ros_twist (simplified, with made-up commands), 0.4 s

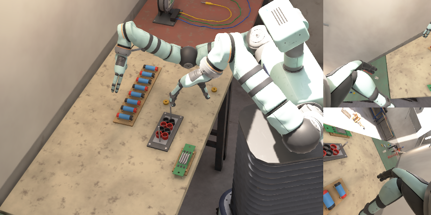R 641 -238 211, 24 -10 -97, 34 94 -1, 81, tips 13 -10 103, 18 89 104, 3 90 105. L 443 215 515, 0 0 -100, -100 0 0, 81, tips 13 10 103, 18 -89 104, 3 -90 105. Base. Camera 625 1115 1422, -8 -70 -71, -99 16 -5

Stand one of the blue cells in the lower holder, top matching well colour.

right_twist: {linear: {x: -0.049, y: -0.055, z: -0.041}, angular: {x: 0.25, y: 0.46, z: -0.20}}
right_gripper: {position: 0.081}
right_thumb: {thumb_x: 0.000, thumb_y: 0.000, thumb_z: 0.000}
right_index: {index_x: 0.000, index_y: 0.000, index_z: 0.000}
right_middle: {middle_x: 0.000, middle_y: 0.000, middle_z: 0.000}
left_twist: {linear: {x: 0.000, y: 0.000, z: 0.000}, angular: {x: 0.00, y: 0.00, z: 0.00}}
left_gripper: {position: 0.081}
left_thumb: {thumb_x: 0.000, thumb_y: 0.000, thumb_z: 0.000}
left_index: {index_x: 0.000, index_y: 0.000, index_z: 0.000}
left_middle: {middle_x: 0.000, middle_y: 0.000, middle_z: 0.000}
cmd_vel: {linear: {x: 0.000, y: 0.000}, angular: {z: 0.000}}
